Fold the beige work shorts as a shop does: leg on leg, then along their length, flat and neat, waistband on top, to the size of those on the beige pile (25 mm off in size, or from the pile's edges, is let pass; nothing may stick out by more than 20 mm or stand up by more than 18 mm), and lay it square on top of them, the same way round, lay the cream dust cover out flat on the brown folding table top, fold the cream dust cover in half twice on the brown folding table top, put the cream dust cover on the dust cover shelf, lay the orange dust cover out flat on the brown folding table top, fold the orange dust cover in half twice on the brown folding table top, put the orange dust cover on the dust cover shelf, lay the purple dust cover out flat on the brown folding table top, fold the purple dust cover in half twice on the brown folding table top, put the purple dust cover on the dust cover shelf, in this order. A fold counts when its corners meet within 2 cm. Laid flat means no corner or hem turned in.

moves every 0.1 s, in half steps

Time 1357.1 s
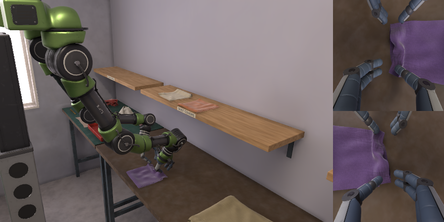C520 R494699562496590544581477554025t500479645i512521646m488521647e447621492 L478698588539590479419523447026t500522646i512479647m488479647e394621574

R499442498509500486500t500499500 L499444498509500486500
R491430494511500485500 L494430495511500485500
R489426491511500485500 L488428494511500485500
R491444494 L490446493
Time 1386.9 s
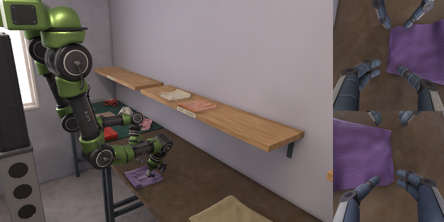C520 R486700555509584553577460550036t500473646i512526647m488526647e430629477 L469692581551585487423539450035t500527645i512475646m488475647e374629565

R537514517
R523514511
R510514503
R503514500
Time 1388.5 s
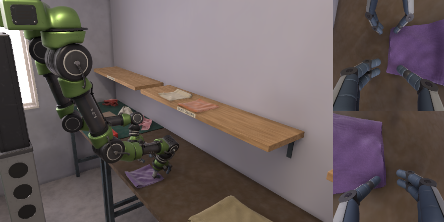C520 R492705559508585552577461551035t500474645i512526647m488526647e438626484 L469692581551585487423539450035t500527645i512475646m488475647e374629565

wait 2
R497494500
R499490498
R499486498
R499484498
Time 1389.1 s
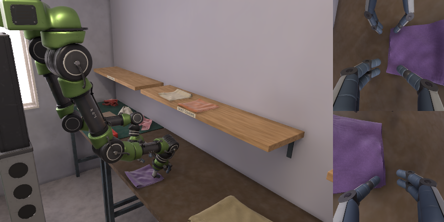C520 R492704559508585552577461551036t500473645i512526647m488526647e438627484 L469692581551585487423539450035t500527645i512475646m488475647e374629565

R500484500
R497482500
R489470498502500499500 L496494498500500497500
R481458494504500495500 L494488499504500495500
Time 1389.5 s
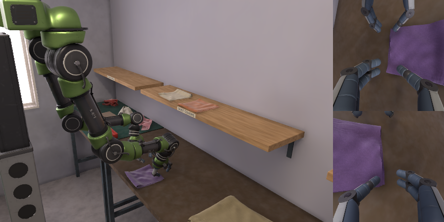C520 R492701559508585552577461551036t500473645i512526647m488526647e437627483 L469692581551585487423539450035t500527645i512475646m488475647e374629565

R475448493505500494500 L493482497504500492500
R471442491505500494500 L490480497504500492500
R471440491505500494500 L490480497504500492500
R471444491505500494500 L490482497505500494500
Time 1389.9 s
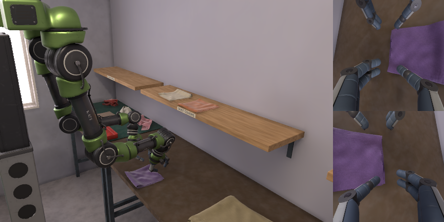C520 R488693558511583554576457549036t500473645i512526647m488526647e431629479 L468689581555583489425543451035t500527645i512475646m488475647e371630563

R478458494 L494486499
hold
hold
hold
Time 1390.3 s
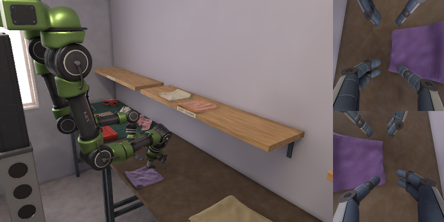C520 R486688558513582556575455549036t500473645i512526647m488526647e428630476 L467688581556582490425545451035t500527645i512475646m488475647e369630562

L499498498
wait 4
L499498498
hold
hold
R473500483503500493500t500491500i500509500m500509500 L474500484504500495500t500508500i500491500m500491500
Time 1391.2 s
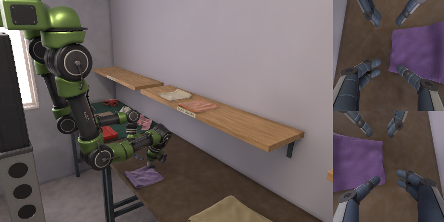C520 R486688558513582556575455549036t500473645i512526647m488526647e428630476 L468688581556582490425545451035t500527645i512475646m488475647e369630562

R448502466506500488500t500483500i500517500m500517500 L450502469506500488500t500517500i500483500m500483500
R426504452508500484500t500476500i500524500m500524500 L431504456508500484500t500524500i500476500m500476500
R415502448511500482500t500480500i500520500m500520500 L425504451511500482500t500520500i500479500m500479500
R414502449513500483500 L424504449511500482500
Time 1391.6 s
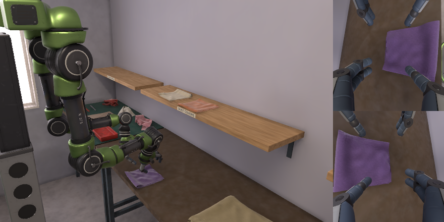C520 R477688552519579559571448547080t500451645i512547647m488547647e418631466 L459688576561579494429552453079t500549646i512453647m488453647e357631557

R416506449513500483500 L425504451511500482500
R419508450513500483500 L424504454511500482500
R419512450511500482500 L427508454511500482500
R432530458513500481500 L437526461511500482500
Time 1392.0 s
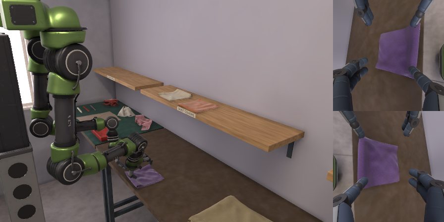C520 R464689545526573564566439543090t500446645i512552647m488552647e405630452 L448689568569573499434562457089t500554646i512447647m488447647e339630552

R448550466513500481500 L452548468513500481500
R461568474515498479500 L464568477515500479500
R469576478515498479500 L470578482515500479500
R470580480515500479500 L473580483514500478500
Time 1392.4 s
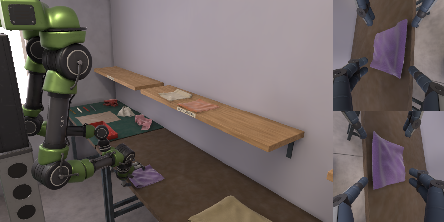C520 R457698540533565569559429539090t500446645i512552647m488553647e399627442 L442698564576565504441571462090t500554646i512447647m488447647e328627551

R472578481515500479500 L474578484512500479500
R474566482 L478566486509500486500
R479552485506500491500 L483552490506500491500
R483540487 L491540494
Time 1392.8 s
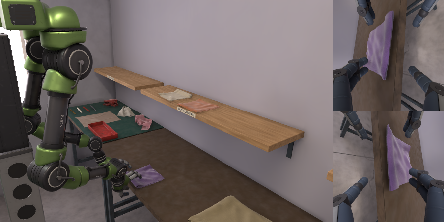C520 R453709538538557573552422534090t500446645i512552647m488553647e399626438 L438709562582557507448578466090t500554646i512447647m488447647e325626552

R486536491 L493536497
R491530494 L496530498
R495524496 L499522498
R499518498 L499518498
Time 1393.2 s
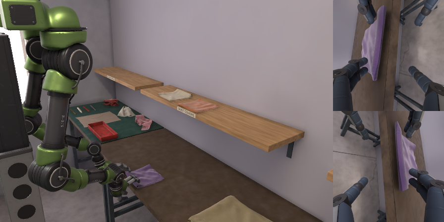C520 R452714537539557573552421534090t500446645i512552647m488553647e400626438 L438714562582557507449579466090t500554646i512447647m488447647e326627552

R499516498 L499516498
R500514500 L499514498
R500514500 L499514498
R500514500 L500514500
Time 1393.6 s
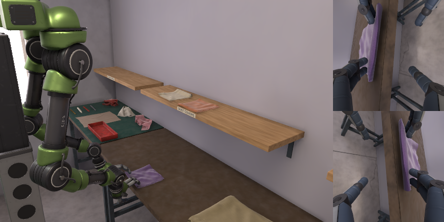C520 R452716536539557573552421534090t500446645i512552647m488553647e400626439 L438716562582557507449579466090t500554646i512447647m488447647e327627553

R500516500 L500516500
R499516498 L500514500
R499516498m500497500 L499514498i500501500
L499510498i500503500
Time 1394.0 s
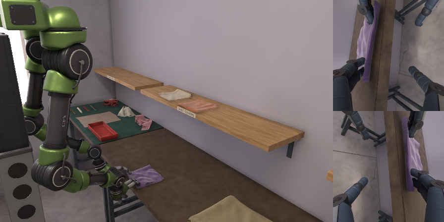C520 R452719536539557573552421534092t500446645i512553647m488555646e401627440 L438718562582556507449579466092t500554646i512443646m488446647e328627553

Li500505501m500501500
Rm500496500 Li500507501
Rm500495501 Li500508501m500502500
Rm500494501 Li500509501
Li500510501m500503500
R499502498m500493501 L497504500i500511501
R496502498m500492501 L493504497i500511501m500503500
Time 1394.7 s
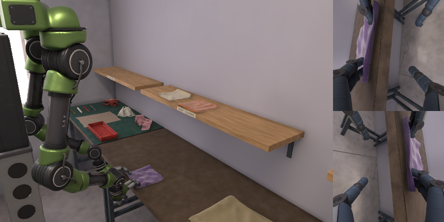C520 R452719536539556573551421534092t500446645i512553647m488556646e401627440 L438719562582556507449579466092t500554646i512443646m488446646e329627553

R492502496 L489504495i500512501m500503500
R491502494m500491501 L487504492i500512501
R490502493 L484504492i500512501m500504500
R489502491m500490501 L484502492i500510501
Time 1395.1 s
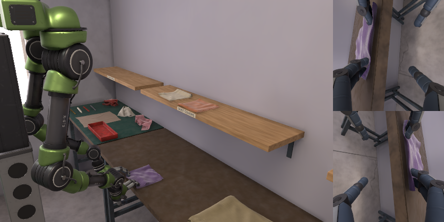C520 R451719536539556573551421534092t500446645i512553647m488556646e401627439 L436719561582556507449579466088t500554646i512451647m488445646e328627553

R489502491m500489501 L485502493i500506500
R490502493 Li500504500m500505501
Rm500488501 L492502496i500503500m500505501
Li500502500m500506501
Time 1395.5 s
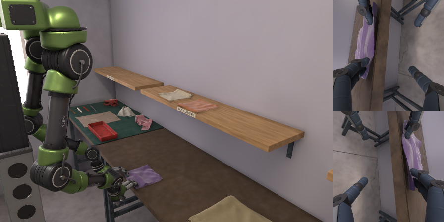C520 R449719535539556573551421534092t500446645i512553647m488556646e401626438 L435719560582556507449579466088t500554646i512452647m488445646e327627553

Rm500487501 Li500501500
Li500501500m500507501
R498502497m500486501 Li500499500
hold
R494502495m500485501 L492502496i500498500m500508501
R493502493 L488502494i500498500
R489502491m500485501 L487502492i500497500m500509501
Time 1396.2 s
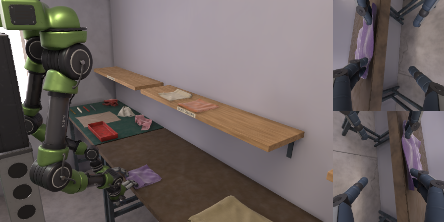C520 R449719535539556573551421533091t500446645i512553647m488555647e401626438 L434719559582556507449579466090t500554646i512449647m488445647e326627554

R487502489m500485501 L484502492
R487504489 L484502492
R487504489m500485500 L483502490m500510501
R487504489 L483502490m500511500
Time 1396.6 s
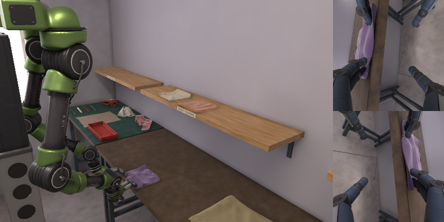C520 R448719534539556573551421533091t500446645i512553647m488554647e401626436 L433719558582556507449579466091t500554646i512447647m488445647e324626554

R487504489 L483502490
R486504488m500485500 L483502490
R487504489 L483502490
R489504491m500484500
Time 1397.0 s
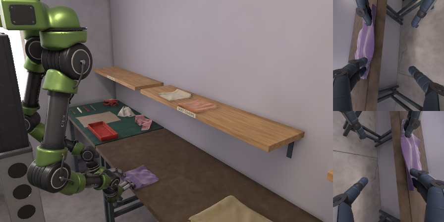C520 R446719533539556573551421533091t500446645i512553647m488554647e401625435 L431719557582556507449579466090t500554646i512447647m488446646e322625555

Lm500511501
hold
hold
Lm500511500
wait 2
R498498497 L497496500
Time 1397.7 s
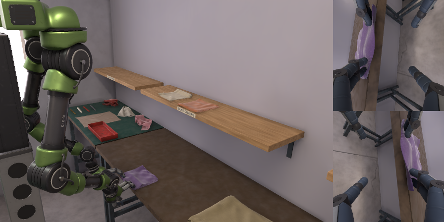C520 R446719533539556573551421533091t500446645i512553647m488553646e401625434 L430719557582556507449579466090t500554646i512447647m488447646e322625555

R498490497 L497488500
R499484496 L497482500
R499480496 L498478501
R500476497 L500476500m500505501
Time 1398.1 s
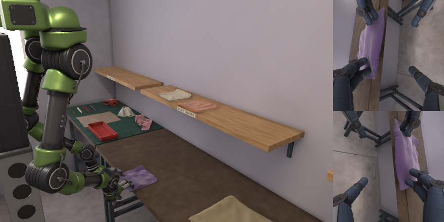C520 R445717532539557573551421534085t500446645i512553647m488542647e400625433 L430716557582557507449579466085t500554646i512447647m488456647e321625555

R503476500m500496500 L503476500m500499501
Rm500507500 Lm500493500
R501490502m500512500 L503490500m500492500
Rm500512500 Lm500493500
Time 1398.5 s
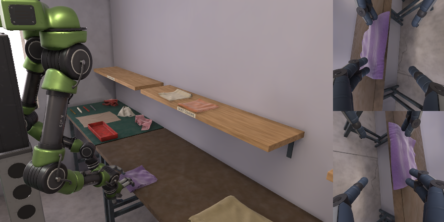C520 R446714532539557573552421534088t500446645i512553647m488547647e399624432 L430714557582557507449579466088t500554646i512447647m488450647e319624555

Lm500496500
hold
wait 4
R503500500 L501502502
hold
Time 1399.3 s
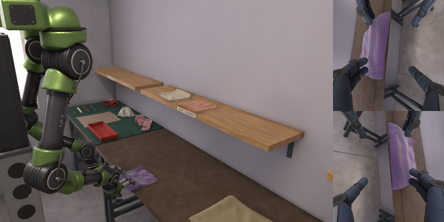C520 R446714532539557573552421534090t500446645i512553647m488552647e399624432 L430714557582557507449579466089t500554646i512447647m488447647e319624555

hold
R500500500 L500500500
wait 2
R511496509504500492500t500506500i500495500m500495500 L512494506505500494500t500495500i500504500m500503500
R525492517508500487500 L523490515508500487500
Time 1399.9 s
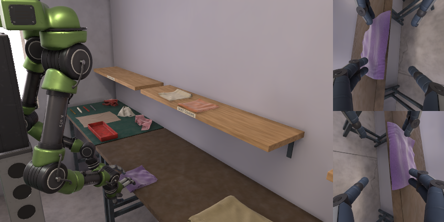C520 R447714533540555573550420533085t500448645i512551647m488550647e399624432 L431713557583555508450580467086t500551646i512449647m488448647e320624555

R535486524511500482500t500506500i500495500 L535486521511500482500i500504500m500504500
R538484525513500481500t500501500i500499500m500499500 L538484525513500481500t500496500i500504500m500504500
R530482520513500481500t500508500i500495500m500495500 L531482519513500481500i500504500
R521482515511500482500t500502500i500497500m500498500 L521482515513500481500t500499500i500500499m500500499
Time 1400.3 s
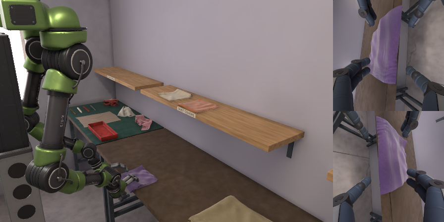C520 R452711537545546577542413528075t500455645i512547647m488546647e399625434 L437711561588546511458587473077t500547646i512453647m488452647e321625554

R514480509511500482500t500507500i500495500m500495500 L513480511511500482500t500493500i500505500m500504500
R509480506511500485500t500498500i500499500m500500499 L507482507511500485500t500499500i500501500m500502500
R505486504509500489500m500501500 L505486504507500490500t500495500i500505500m500504500
Ri500501500m500501500 Lt500503500i500499500m500501500
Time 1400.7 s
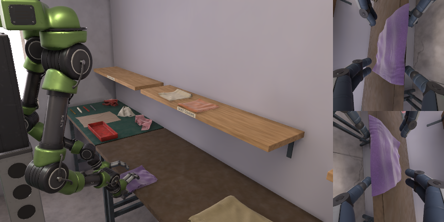C520 R454708538548538579535409523074t500455645i512544647m488545646e400624433 L438708562591538513465591477071t500543646i512456647m488455647e321625555

Li500499500
R500498500 Lm500499500
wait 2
R499494498 L500494500502500499500
R499488498500500497500 L498488501
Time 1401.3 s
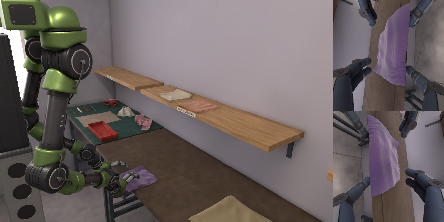C520 R454708538548537579534409522075t500454645i512545647m488545646e400624433 L438708562592538514466591478075t500546646i512455647m488455647e320625555

R499482498 L498482501502500496500
R499480498502500496500 L497480500
R500480497 L499478498
R500480497 L499480498500500497500
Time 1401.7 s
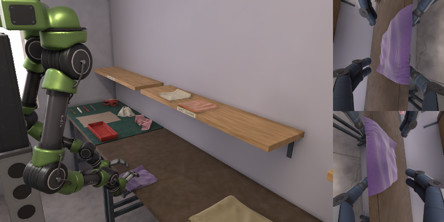C520 R454705538549536579533408522075t500454645i512545647m488545646e399624431 L438705562592536514467592479075t500546646i512455647m488455647e319624555

R499478498503500498500 L497480500502500496500
R499480498 L498480501
hold
L500490500
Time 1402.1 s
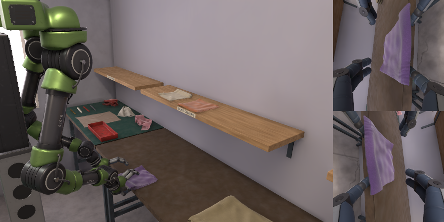C520 R454702537549535580532408520075t500454645i512545647m488545646e399623430 L438702562593535514468593479075t500546646i512455647m488455647e317623555

R500496500
hold
hold
hold
R498504497t500505500i500496500m500496500 L497504500t500496500i500504500m500504500
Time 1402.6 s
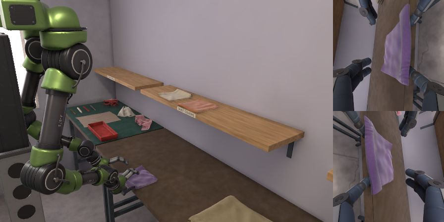C520 R454701537549535580532407520075t500454645i512545647m488545646e398623430 L438701562593535514469593479075t500547646i512455647m488455647e317623555

R495508496t500512500i500488500m500488500 L495508496t500488500i500512500m500512500
R492512496t500512500i500488500m500488500 L494512495i500512500
R492512496t500512500i500488500m500488500 L494514495t500488500i500512500m500512500
R492512496t500512500i500488500m500488500 L492514496t500488500i500512500m500512500
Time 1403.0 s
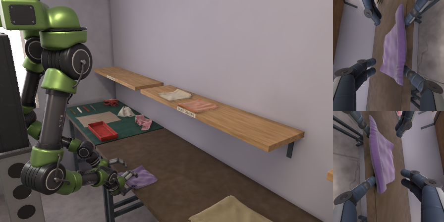C520 R453703537549535580532407520051t500466645i512533647m488534647e399623429 L437703561593534514469593479052t500535646i512466647m488466647e317623556

R494512495t500503500i500497500m500498500 L492514496t500496499i500503499m500503499
Rt500511497i500491498m500492498 Lt500489497i500509498m500509498
R496506498499500498500t500501500i500499500m500499500 Lt500499500i500501500m500501500
Rt500509498i500493499m500492499 Lt500491498i500507499m500507499
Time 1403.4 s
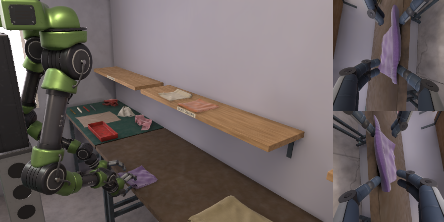C520 R452704536550534580532407520033t500476644i512525646m488526646e400623429 L436705561593534514469593479033t500525644i512475646m488475646e317623557

Rt500499502i500499501m500499501 Lt500500501i500501501m500501501
R500500500t500505499i500495499m500496499 Lt500495499i500504499m500504499
Rt500497501i500501500m500501500 Lt500488497i500510498m500510498
Rm500500501 Lt500502501i500499501m500499501
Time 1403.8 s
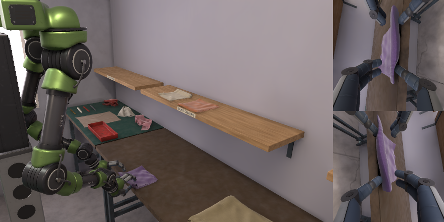C520 R452705536550535580531407521027t500478644i512522646m488523646e400623429 L436705561593534514469593479023t500519644i512479645m488479645e317623557

R503496500500500503500i500502501m500501501 L503496500498500501500t500506502
R504494502498500504500 L504494502498500504500
R505492504498500504500 L507490503m500498500
R506490505496500505500 L508490504496500505500
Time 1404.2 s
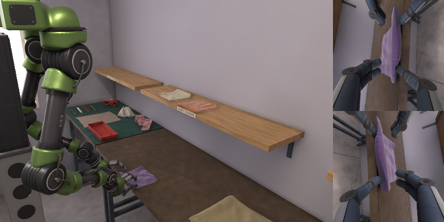C520 R452704537549536579533408521032t500475645i512524647m488524647e399623429 L437704561592536514468592479031t500525645i512476647m488476647e317623556

R509492506496500505500 L508492504496500505500
R509492506496500505500 L509494506496500505500
R509496506496500505500 L509496506496500505500
R509498506496500505500 L507498507496500505500
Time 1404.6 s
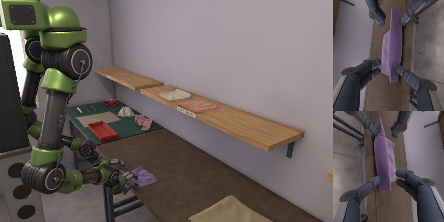C520 R454703537548539579535409523032t500475645i512524647m488524647e398623431 L438703562591539513465591477032t500525645i512476647m488476646e318624555

hold
L502500503
hold
hold
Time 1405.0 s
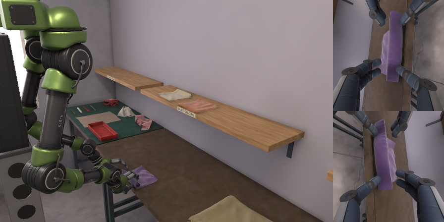C520 R455703538547541578537410524032t500475645i512524647m488524647e398624432 L439703563591540513463590476032t500525645i512476647m488476646e319624554

hold
hold
R504498502496500508500t500495500i500505500m500505500 L503498500497500507500t500505500i500495500m500495500
R505494504492500513500t500493500i500507500m500507500 L505494504492500513500t500507500i500493500m500493500
R506492505489500518500 L508492504489500518500
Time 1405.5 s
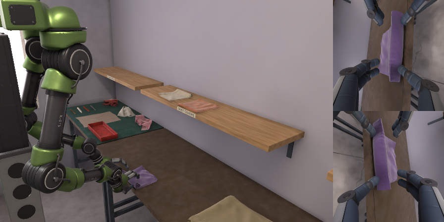C520 R455703538546544577540412526042t500470645i512529647m488529647e398624433 L439703563589544512460588474041t500530646i512471647m488472646e319624553

R506492505485500521500 L509490506485500521500m500496500
R509494506483500527500 L509494506483500527500t500502500
R510498507479500532500 L509498506477500534500
R510502507475500538500 L509502506475500538500
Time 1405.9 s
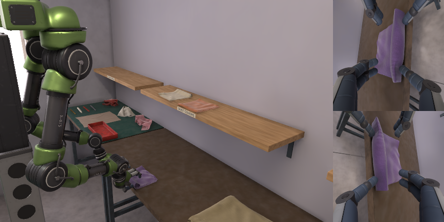C520 R456702539538558572552422534046t500468645i512531647m488531647e397625438 L440702564581558507448578466046t500532645i512469647m488469646e324626551

R510504507474500539500 L510504507474500539500
R510504507472500540500 L509504506474500539500
R509504506472500540500 L509506506473500542500
R510504507472500540500 L509506506473500542500
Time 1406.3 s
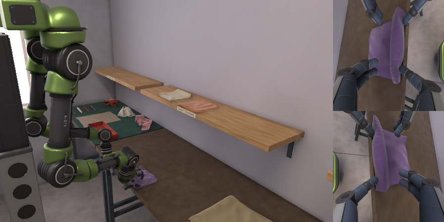C520 R457704540524574563567441544046t500468645i512531647m488531647e402629447 L441704564567574498433559456046t500532645i512469647m488469646e334629551

R509506506474500539500 L509506506474500539500
R508504504481500528500 L508502504481500528500
hold
hold
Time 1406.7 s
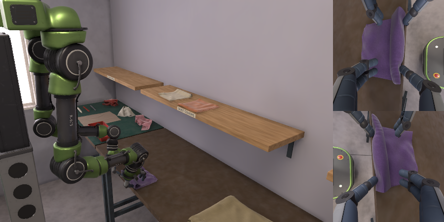C520 R458705540513583555575456549046t500468645i512531647m488531647e408631456 L443705565556583490425544451046t500532645i512469647m488469646e344631553

hold
hold
hold
L500500500
